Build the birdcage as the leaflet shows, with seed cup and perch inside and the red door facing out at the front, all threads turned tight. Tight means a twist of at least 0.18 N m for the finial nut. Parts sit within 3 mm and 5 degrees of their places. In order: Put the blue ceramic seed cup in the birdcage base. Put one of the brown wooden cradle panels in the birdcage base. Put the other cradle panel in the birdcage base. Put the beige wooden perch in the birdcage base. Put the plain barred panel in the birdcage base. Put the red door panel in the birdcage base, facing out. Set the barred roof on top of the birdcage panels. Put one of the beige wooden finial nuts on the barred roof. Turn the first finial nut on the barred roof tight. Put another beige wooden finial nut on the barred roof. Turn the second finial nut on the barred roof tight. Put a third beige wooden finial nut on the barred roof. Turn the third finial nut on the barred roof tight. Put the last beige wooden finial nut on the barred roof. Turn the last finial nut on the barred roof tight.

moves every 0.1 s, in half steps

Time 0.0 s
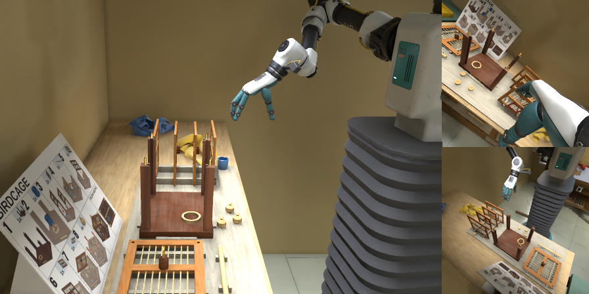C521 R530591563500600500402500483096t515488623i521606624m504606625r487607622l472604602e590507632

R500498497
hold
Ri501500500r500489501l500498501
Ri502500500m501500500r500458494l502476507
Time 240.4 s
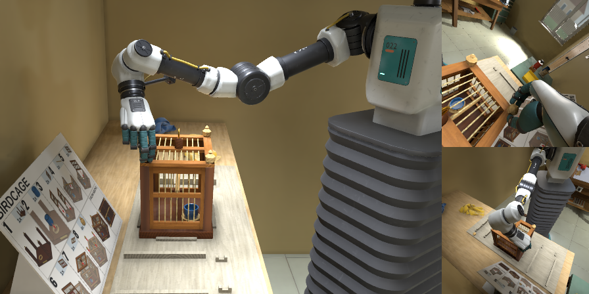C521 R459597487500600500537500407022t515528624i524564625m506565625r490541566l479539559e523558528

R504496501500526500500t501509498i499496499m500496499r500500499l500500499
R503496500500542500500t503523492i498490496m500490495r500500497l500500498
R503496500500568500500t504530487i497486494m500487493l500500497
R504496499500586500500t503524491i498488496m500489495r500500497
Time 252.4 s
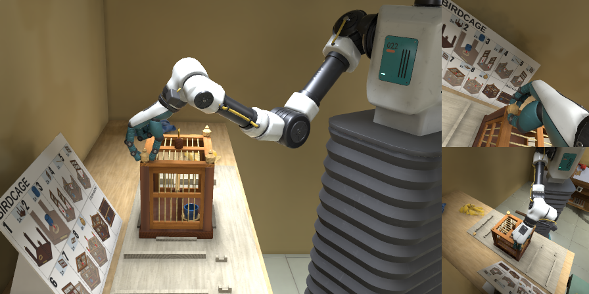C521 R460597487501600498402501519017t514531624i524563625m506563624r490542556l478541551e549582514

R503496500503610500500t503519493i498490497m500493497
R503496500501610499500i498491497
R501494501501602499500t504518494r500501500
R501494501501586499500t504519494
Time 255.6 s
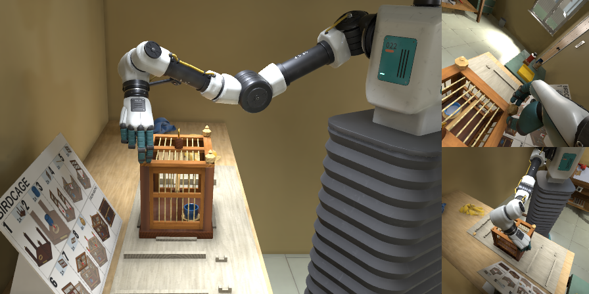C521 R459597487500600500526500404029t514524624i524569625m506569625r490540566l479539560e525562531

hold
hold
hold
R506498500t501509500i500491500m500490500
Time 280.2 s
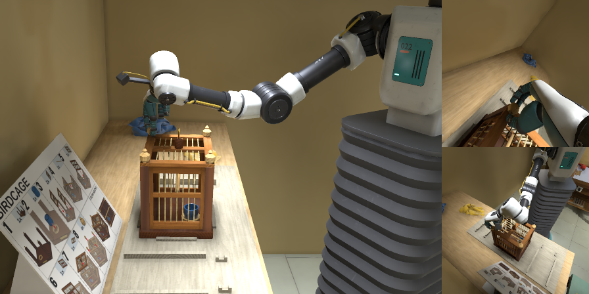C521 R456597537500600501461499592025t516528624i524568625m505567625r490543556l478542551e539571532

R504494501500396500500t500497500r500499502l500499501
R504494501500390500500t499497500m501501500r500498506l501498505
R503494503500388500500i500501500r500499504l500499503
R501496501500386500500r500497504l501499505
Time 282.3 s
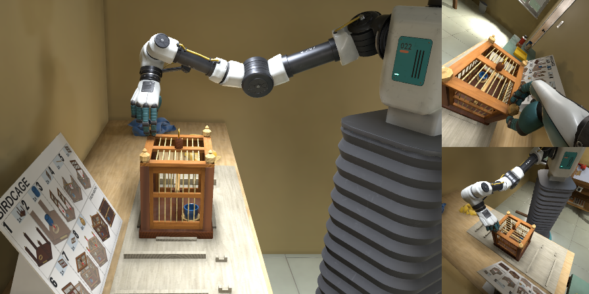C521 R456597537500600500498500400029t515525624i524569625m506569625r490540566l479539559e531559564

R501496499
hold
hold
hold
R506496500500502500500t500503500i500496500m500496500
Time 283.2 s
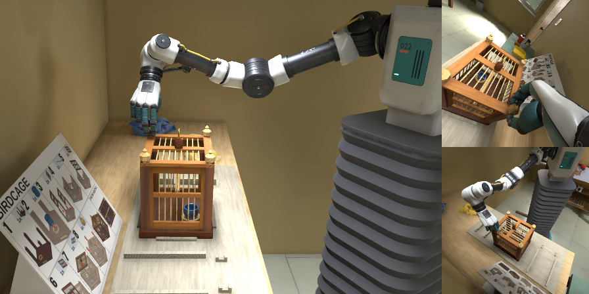C521 R455597537500600500494500400022t515528624i524564625m506565625r490540566l479539559e532560565

R504496501501542501500t500500501m500497500
R504496501501566501500t501512497i498495498m500495498r500500499l500500499
R506496500500586500500t503525491i497488496m499489495r500500497l500500497
R504496499499596501500t504532486i497484494m499486493
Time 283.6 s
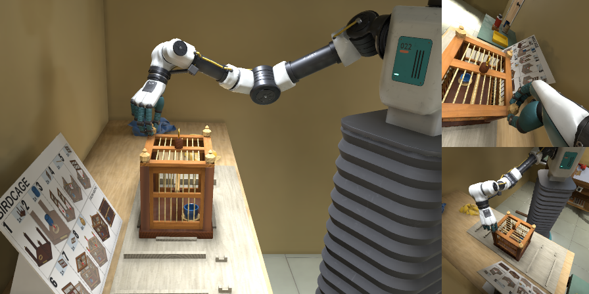C521 R455597537501600501454501411017t514531624i524563625m506563625r490540564l479539558e540568575

R504496499499598501500t504528488r500500497l501500497
R503496497500602503500t504528489i498482494m500486494r500500497l501501498
R503496497501604501500t504526489l501501498
R503496497500608500500t504525490i497484494m500488495r500500497l500500498
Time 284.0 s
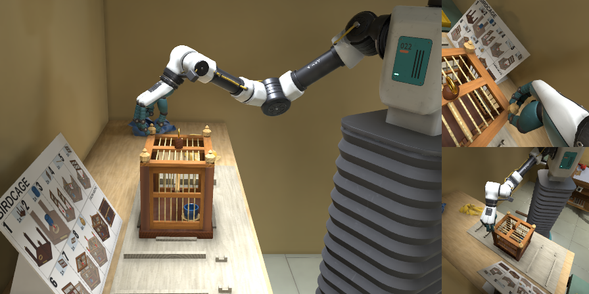C521 R456597537500600501407500463016t514532623i525563625m506562624r490540561l479540555e547578574

R503496497500608500500t505521492i497488496m500490496l500500498
R501496499500610500500t505518494i497490497m500492497r500501497l500500498
R501496499501608501500t504516495i498491497m500493497l500501498
R501496499503610500500t503514496m500495498
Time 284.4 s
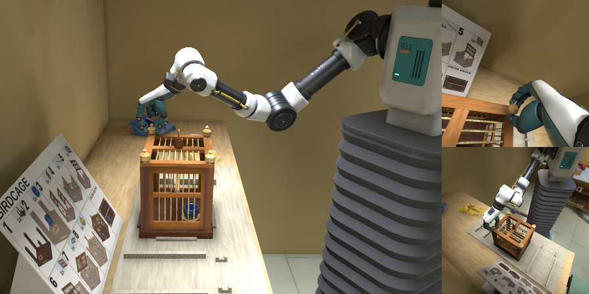C521 R456597537500600499407500536017t515530624i524563625m506561624r490541558l479540552e547583554

R501496499501610499500t502514496r499501499l500501499
R501496499501608499500t502514496i499492498m500496499l500501499
R501496499501608499500t503516495m500495498r500501499
R503496497501598499500t504518495i498491498m499494498r500501499
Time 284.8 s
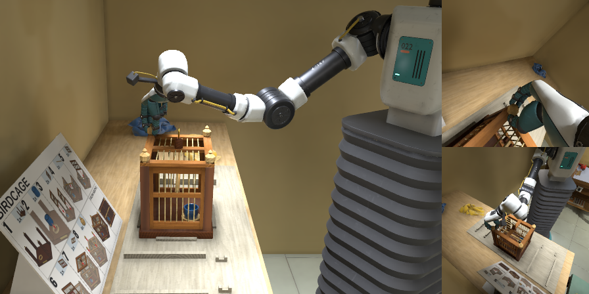C521 R455597537500600500456500590017t514530624i524562625m506561625r490542557l478542551e541574535

R504494499501582499500r500502499
R503496500501568499500t505517495i498492497
R503496500500556500500t505515496m500495498
R503496500500534500500t505514496i499493497m501496498
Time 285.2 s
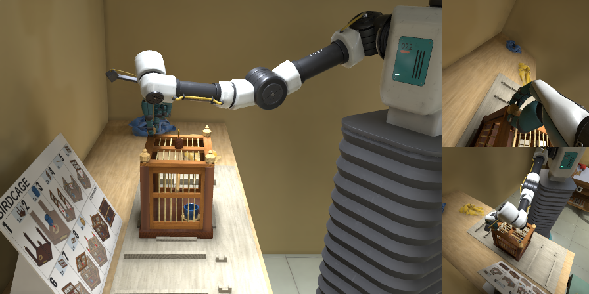C521 R455597537499600501505499600017t514530624i523562625m505561625r490543556l478542551e533558527

hold
Rt505515495m500495498
Rt505518495i499491498m500494498
R503494500t505517495
R503494500499494499500t502508498i499496499m500497499
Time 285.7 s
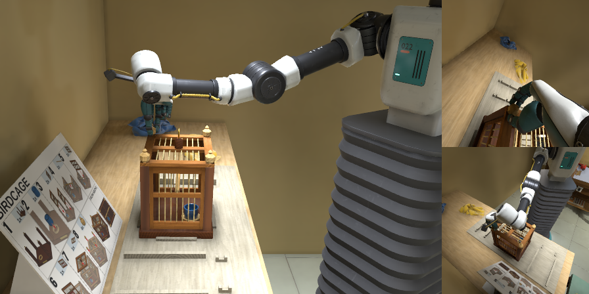C521 R455597537499600501511499599017t514530624i524562625m506562625r490543556l478542551e532556526

R503496500499484499500t500499500i499501499m500501500
R503496500500460497500t500497500i500503499m500503500
R503496500501436499500t500496500i500504500m500505500
R506496500500420500500t500496500i500504500
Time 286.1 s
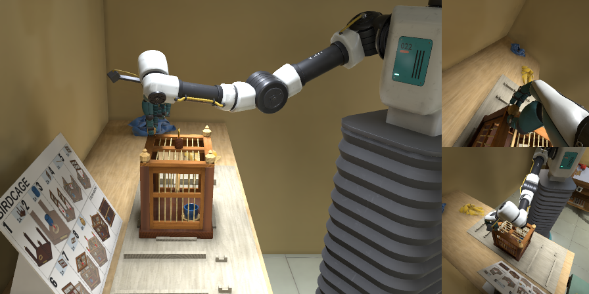C521 R455597537500600501486499599024t514527624i524565625m506565625r490543556l478542551e536565530

R506496500500408500500t500498500m500503500
R504496499500394500500i500502500m500502500r500500503l500499501
R504496499500384500500t501500500m500502500r500498506l501498505
R504494499500380500500r500496505l500499504
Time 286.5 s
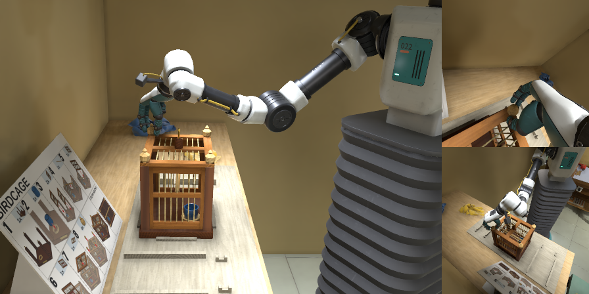C521 R455597537500600500425500566029t514524624i524568625m506568625r490543559l478540553e545580543

R503494500500380500500r500498505l500499503
R501496499500380500500i500501500r500501503l500499504
R503496497499380499500r500501503l501499504
R503496497499382499500r500500502
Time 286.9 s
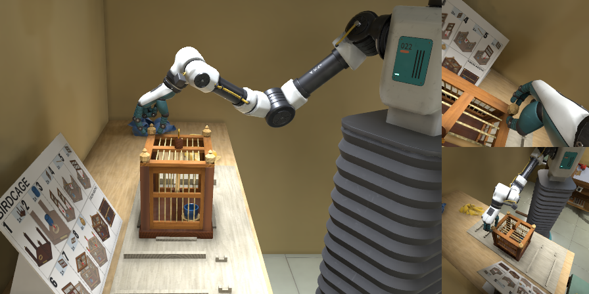C521 R456597537500600502401500488030t515524624i524569625m506569625r490541564l478539558e548581567

R503494497499388499500
R503494500496394499500r500499501
R501494499496400499500
R500494500497402497500
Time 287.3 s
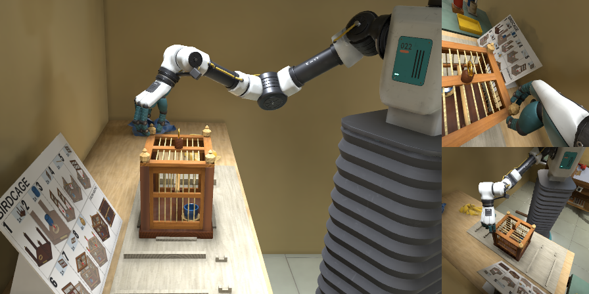C521 R456597537500600502436501424030t515524624i524569625m506569625r490540566l479539559e543572578

R500494500499406499500
R501494499497418500500
R503496497497432500500
R504496499500442500500
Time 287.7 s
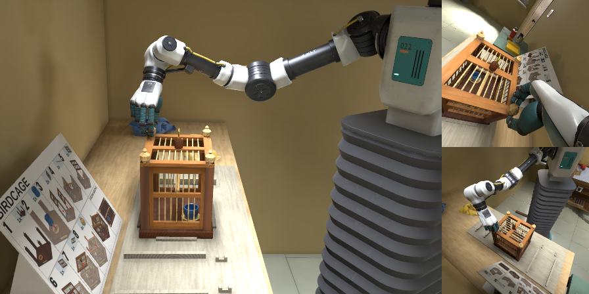C521 R455597537500600500488500401030t515524624i524569625m506569625r490540566l479539559e533562567

R503494500501446501500
R506494500500460500500
hold
hold
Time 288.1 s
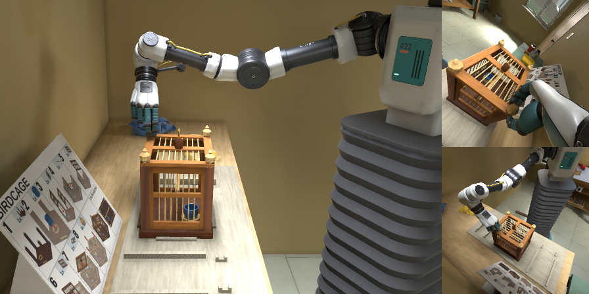C521 R455597537500600500515500401030t515524624i524569625m506569625r490540566l479539559e527552558

R506494500501500501500
hold
hold
hold
hold
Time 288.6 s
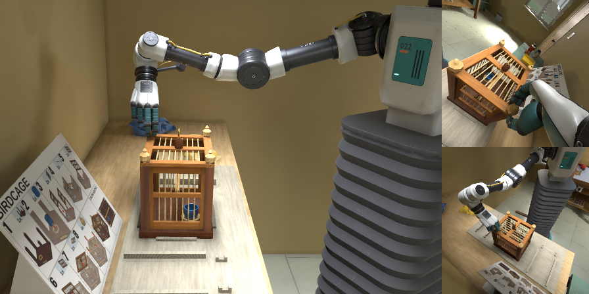C521 R455597537500600500515500401030t515524624i524569625m506569625r490540566l479539559e527552558

hold
hold
R508496500t500504500i500496500m500496500
R508496500500502500500
Rt500504500i500496500m500496500
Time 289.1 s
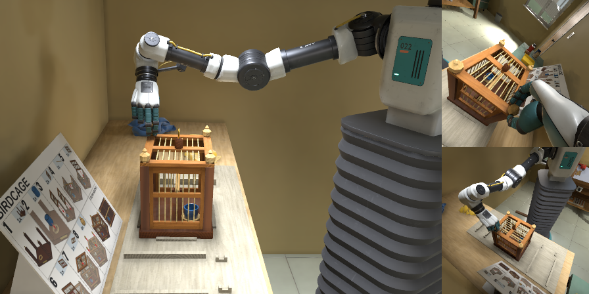C521 R456597537500600500515500401023t515528624i524566625m506566625r490540566l479539559e528553558

R504494499500504500500t500504500i500496500m500496500
R504496499500510500500i500496500
R506496500500520500500t501505499i500499500m500498499
R504496501501540501500t502518495i499494498m500493497r500501498l500501498
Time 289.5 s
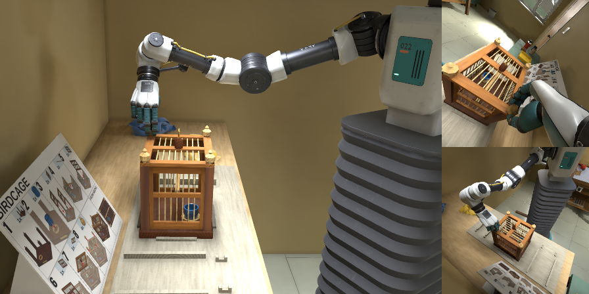C521 R456597537500600501505501400020t515529624i524564625m506564625r490540566l479539559e529556561

R504496501501558501500t503528489i498489496m499488495r500500497l501500497
R506496500500570500500i498487495m499488494r500500497l501500497
R504496499499580501500t504528489i497484495m500486494r500500497l501500498
R504496496499590501500t503526490i497485495r500500497l500500498
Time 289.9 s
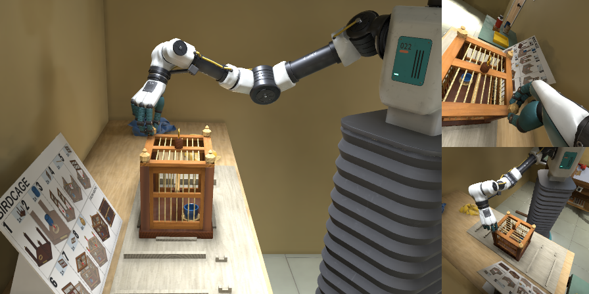C521 R456597537500600501455501411016t515532624i524563625m506563625r490540562l479539556e538567574

R504496496499596501500t503524491i497486496m500487495r500500497l500500498
R504496499499600501500t503522492i498489496m499489496r500500497l500500498
R504496499500602500500t503519494i498491497m500490497r500501497l500501498
R503496497500610500500t503516495i498492497m500492497l500501498
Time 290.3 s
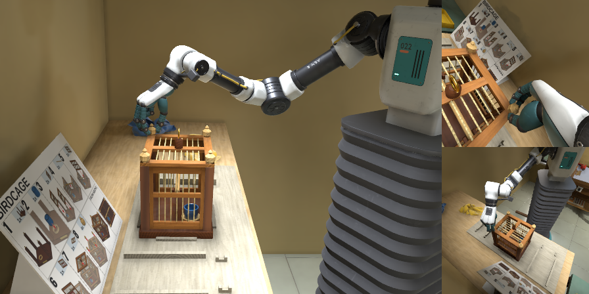C521 R456597537500600500408500461016t515532624i524563625m506563625r490541558l479540553e547576577

R501496499500616500500t502513496i498493498m500492497r500501498l500501498
R501496499500618500500t502512496i498493498m500493497
R503496500501620499500t501511497r499501499l500501499
R503496500501620499500m500494498
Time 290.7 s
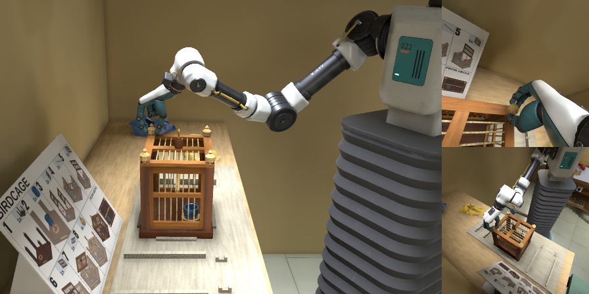C521 R456597537500600499409500540017t515531624i524564625m506562625r490542557l478541551e548583556

R503496500503620497500t501515495i498491497m500494497r499501499
R504496499503618497500r500502499
R506496500501614499500i499492498m500494498
R506496500503600500500t502518494i499491497m500493497
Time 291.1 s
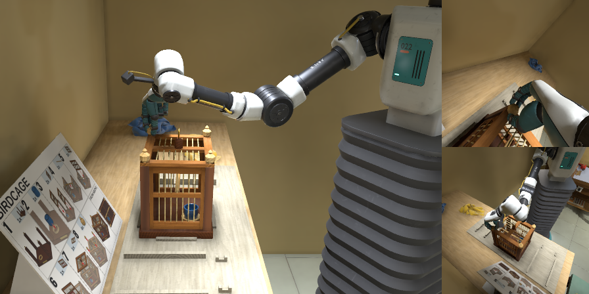C521 R456597537500600499465501594017t515531624i524563625m506562625r490543556l478542551e541574535

R506494500503582500500t502520493i498490497m500491497
R504496501501572499500m500492497
R504494501500556500500t501513496i498493498m500495498
R506494500t501515496m500494498
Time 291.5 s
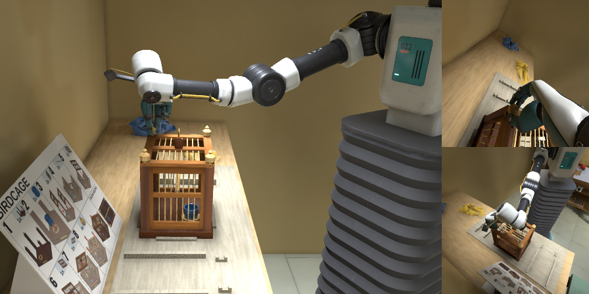C521 R455597537500600500510500600017t515530624i524563625m506562625r490543556l478541551e533557527

R506496500500508500500t502517494i498492497
Rt502518494i498491497m500493497
Rt502519494
R506494500500498500500t501514496i499493498m500495498
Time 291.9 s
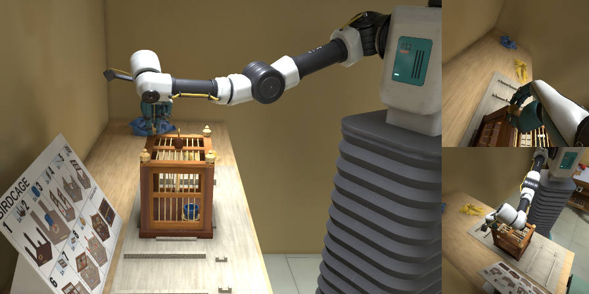C521 R455597537500600500511500599017t515530624i524563625m506562625r490543556l478541551e532556526

R506494500500490500500t500505499i500498500m500498500
R506496500500476500500t500499500i500501500m500501500
R506496500500452500500t500497500i500503500m500503500
R504496501500432500500t500495500i500505500m500505500
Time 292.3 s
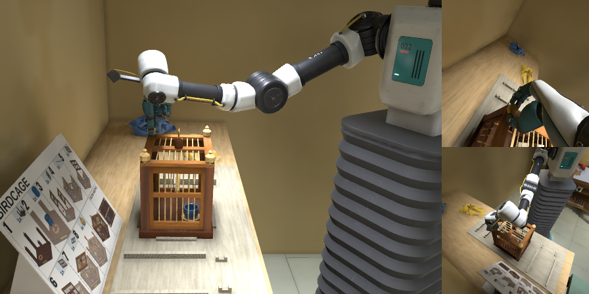C521 R456597537500600500488500599022t515528624i524566625m506564625r490543556l478541551e535563528

R503496500500416500500m500504500
R503496500499402501500t500498500i500501500
R504498499500390500500i499500500m500502500r500498503l500500502
R503496500500384500500m500502500r500499503l500499503
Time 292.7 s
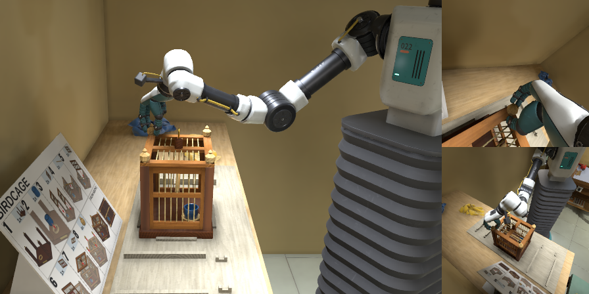C521 R456597537501600500427500568028t515525624i524568625m506568625r490542557l478541552e544579540

R503496500500382500500i500501500r500498506l501497504
R503496500499384501500r500499503l501498505
R503496497499384501500l500500503
R503496497499384499500r500500502l500500503
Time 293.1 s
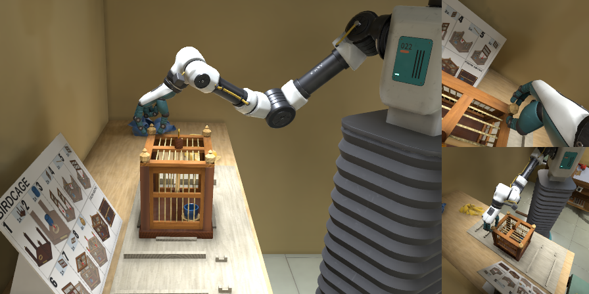C521 R456597537500600501400500493029t515525624i524569625m506569625r490541561l478539557e548583563

R503494497499384499500
R501494499497390500500r500500502
R503496500497396500500r500500502l501500501
R501496501497402497500r500500502
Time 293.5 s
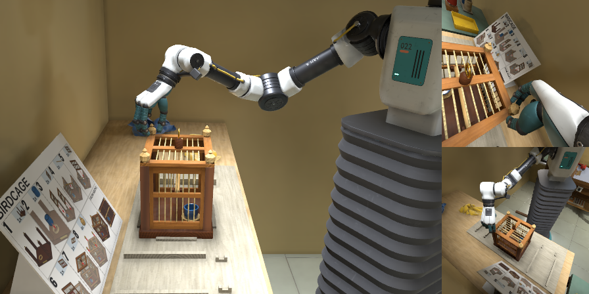C521 R456597537500600502433501426029t515525624i524569625m506569625r490541564l479539559e545573578

R500496500497404497500
R500494500499410499500r500499501
R503496497497420500500r500499501
R503494497499428501500
